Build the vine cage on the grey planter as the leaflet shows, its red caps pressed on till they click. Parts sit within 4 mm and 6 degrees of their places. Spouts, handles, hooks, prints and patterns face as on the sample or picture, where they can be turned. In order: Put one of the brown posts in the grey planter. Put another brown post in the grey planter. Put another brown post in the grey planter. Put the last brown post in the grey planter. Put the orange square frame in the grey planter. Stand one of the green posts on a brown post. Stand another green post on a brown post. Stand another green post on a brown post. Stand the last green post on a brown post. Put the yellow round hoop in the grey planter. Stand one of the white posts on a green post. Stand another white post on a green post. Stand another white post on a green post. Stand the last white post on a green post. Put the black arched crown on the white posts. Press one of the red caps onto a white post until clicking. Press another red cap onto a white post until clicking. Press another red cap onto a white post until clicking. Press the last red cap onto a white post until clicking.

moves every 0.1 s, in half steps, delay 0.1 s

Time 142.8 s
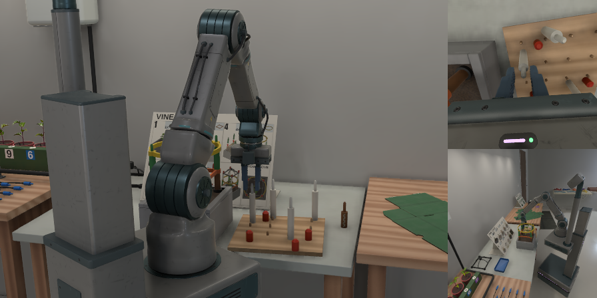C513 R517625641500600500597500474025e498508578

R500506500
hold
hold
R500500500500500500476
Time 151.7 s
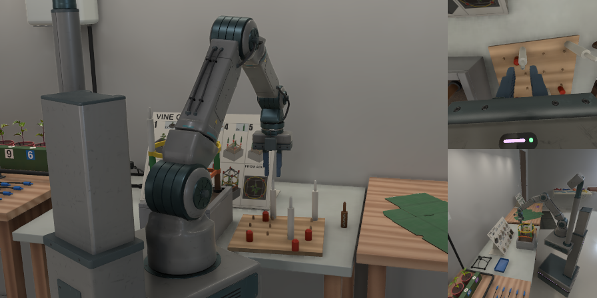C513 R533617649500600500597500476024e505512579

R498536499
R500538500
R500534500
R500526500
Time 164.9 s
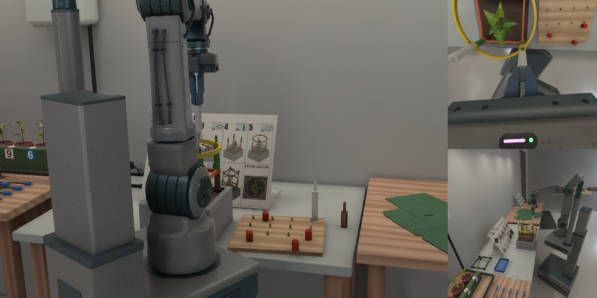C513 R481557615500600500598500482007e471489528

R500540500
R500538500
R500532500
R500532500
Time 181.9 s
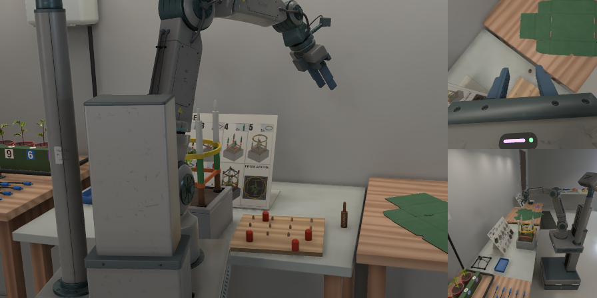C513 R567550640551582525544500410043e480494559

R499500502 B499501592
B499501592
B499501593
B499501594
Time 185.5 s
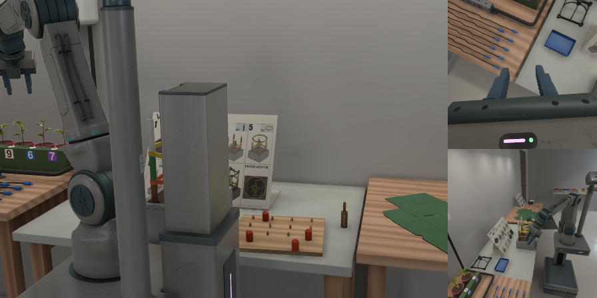C513 R354549652488582556598500521043e411494544

R501502503 B568495423
B571494421
B571493423
R500498500 B570493427
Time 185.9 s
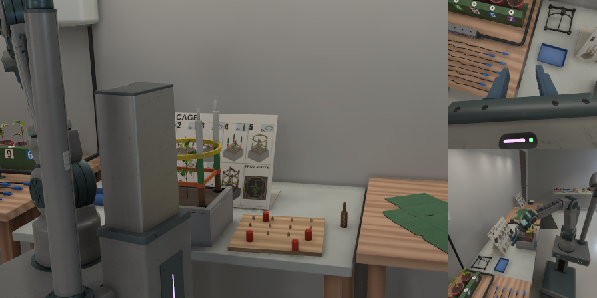C513 R355550675498582557600500503043e391494562

B565494433
B559494442
B550495451
R501500498 B541496462
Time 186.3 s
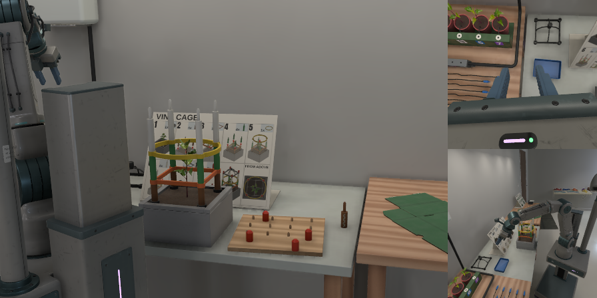C513 R362550703510582556598500482043e375494582

R499500497 B530497476
B518497488
R497498498
hold
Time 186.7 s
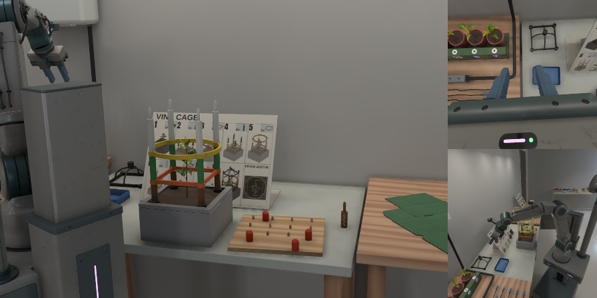C513 R365550713514582555597500475043e369494593

hold
hold
hold
hold
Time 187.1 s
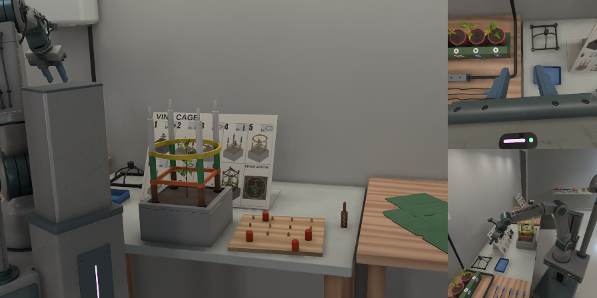C513 R364550712514582555597500476043e368494593

hold
hold
hold
hold
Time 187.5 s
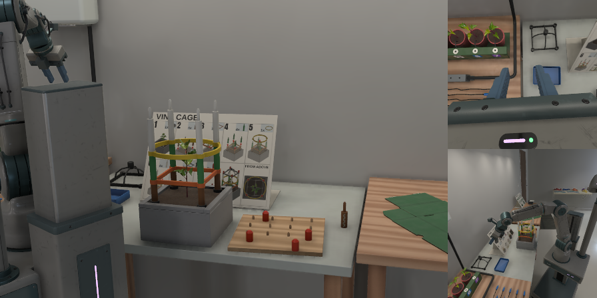C513 R364550712514582555597500476043e369494593

R508512510 B500500500
R517526521
R532554541
R547576556
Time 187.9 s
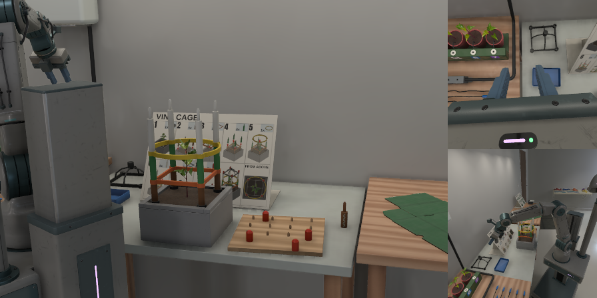C513 R366552714514582555597500476043e368495595

R557592568
R561598573
R561600573
R560602575
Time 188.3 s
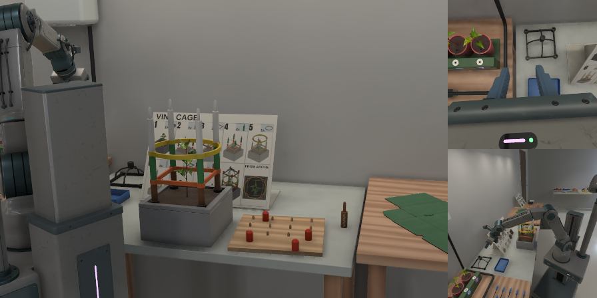C513 R378572729514582555597500476043e368501609

R561602573500498500500
R560604572
R560604572
R560606572
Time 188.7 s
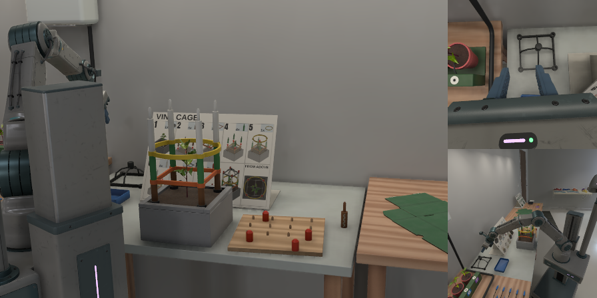C513 R391593743514583555597500476043e373513626

R558606571
R556606567
R552604562
R545598555
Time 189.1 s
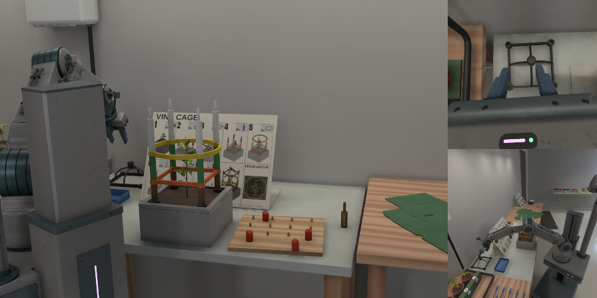C513 R403614757514583555597500476043e381531643

R530574538
R515548520
R504520508
hold
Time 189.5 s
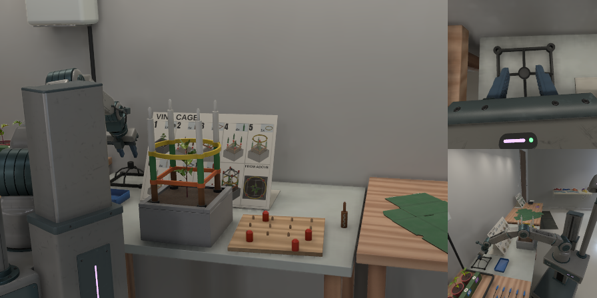C513 R408628764513583555597500477043e386546651

hold
hold
hold
hold
R499510497
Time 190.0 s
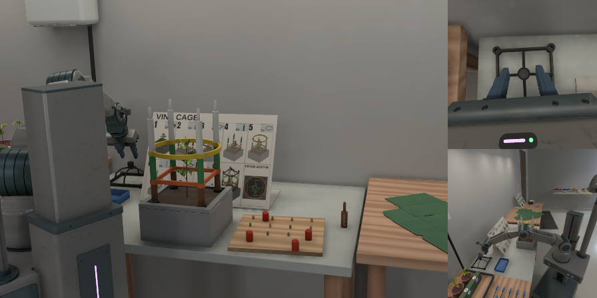C513 R408629764514582555597500477043e386547651

R498520496
R498530496499500502500
R498530499
R501526498
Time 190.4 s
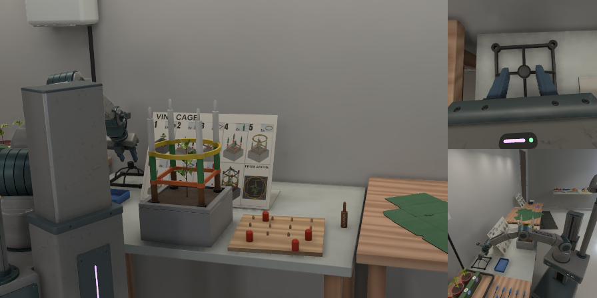C513 R408633763513583555597500477043e386548652

R500522500
R500514500
hold
R498502499
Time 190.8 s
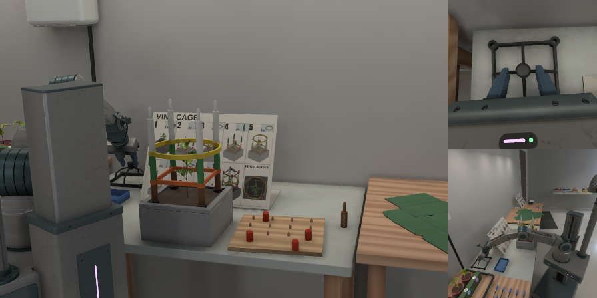C513 R408637763513583555597500477043e387550653

R498500499500500500460
R500500500500500500460
R500500500500500500478
hold
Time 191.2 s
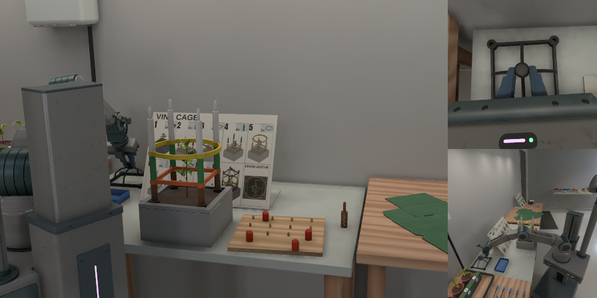C513 R408637763513583555597500477022e387550653

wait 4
R500482500
R500460500
R499424497
R497396491
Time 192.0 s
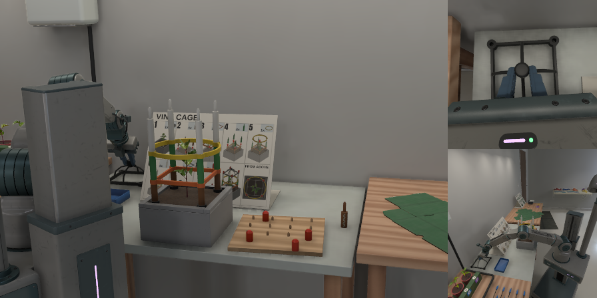C513 R408634763513583555597500477022e387549652

R494378474
R487374455
R485380434
R484388421
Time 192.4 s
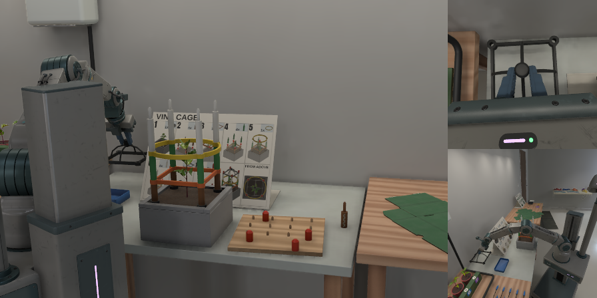C513 R407611758513583555597500477022e385533644

R487396409
R492402402500502500500
R496408396
R500412391
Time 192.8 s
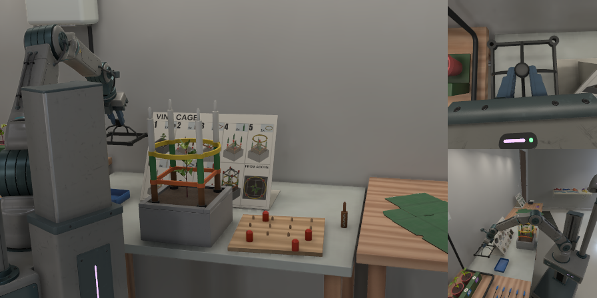C513 R404590741513582555597500476022e382512627

R506416388
R512420387498502499500
R520424385
R526426384
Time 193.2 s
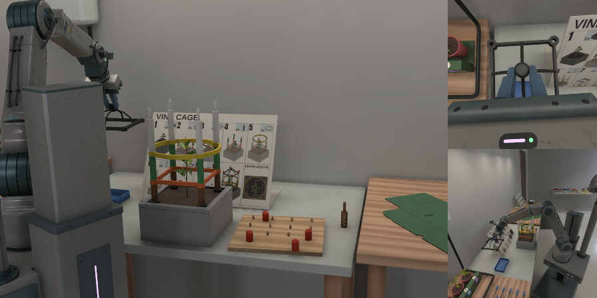C513 R405572719514582555597500475022e381498604

R534430383
R541434383
R551438387500502500500
R559440388
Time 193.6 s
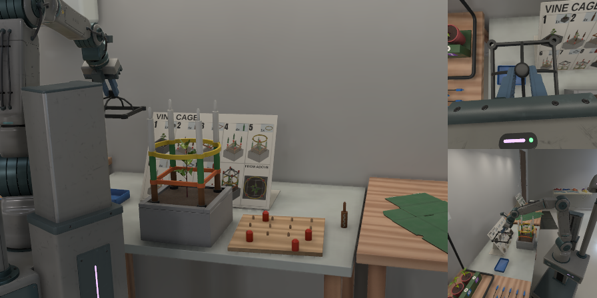C513 R409560698514582555597500475022e383490579

R567444391
R573446393498502499500
R583452397
R589456401
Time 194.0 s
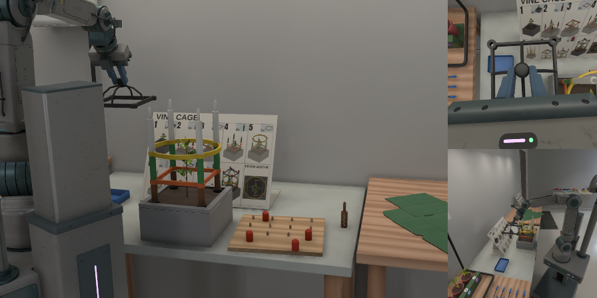C513 R423546672514582555597500474022e385489558

R598462407500502500500
R604466411
R610472417
R614478425498502499500e505498506
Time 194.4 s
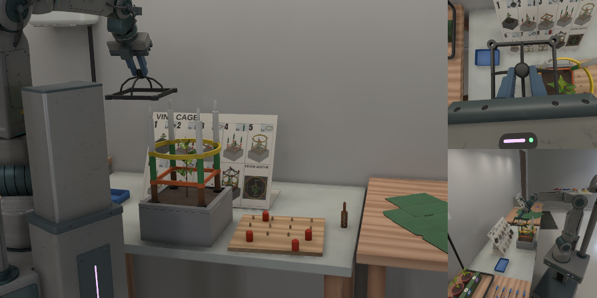C513 R442539653515582555596501473022e386491546

R613490437e507496529
R605502448
R574514466
R541520482
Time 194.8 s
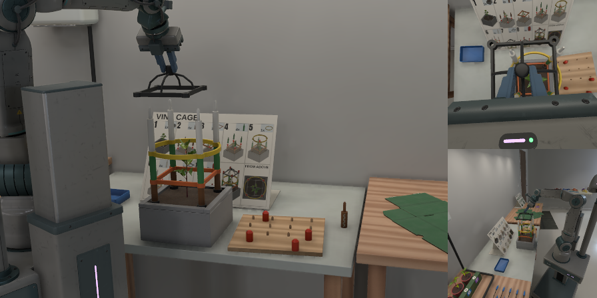C513 R464536639515583554596501473022e388490550

R515516496
hold
hold
hold
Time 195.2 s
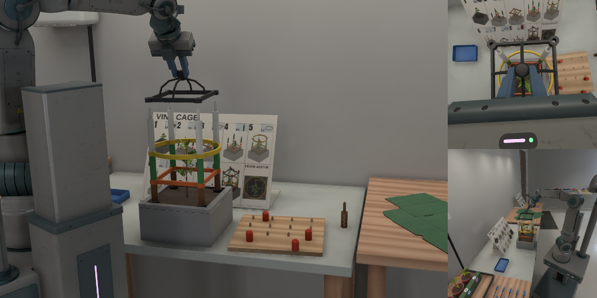C513 R470539637515583554596500472022e389490553

hold
hold
R500506500
R500514500502502501500
R499520502
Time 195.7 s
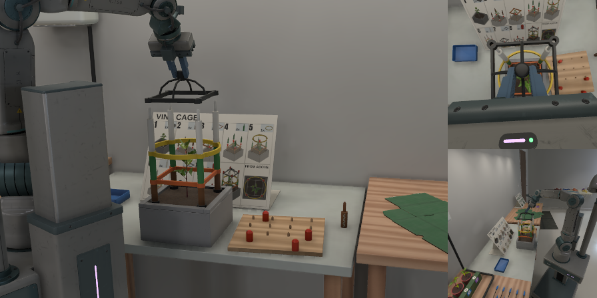C513 R469540637516583554596500472022e389490553

R499520502
R500522500
R500526500
R500528500
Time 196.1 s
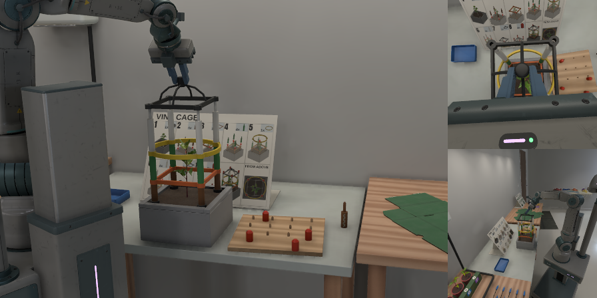C513 R469544637516582555596501472022e389490553

R498526499
R500524500
R500520500
R500514500
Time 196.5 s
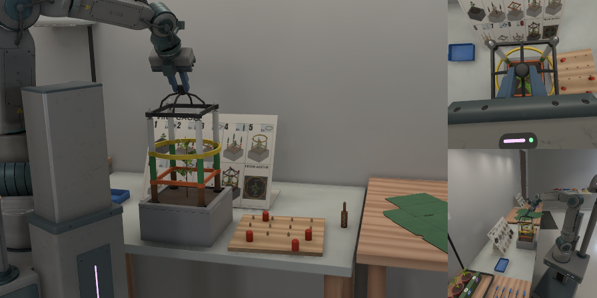C513 R469549637516582555596501472022e389490554

R500506500
hold
R500502500
hold
hold
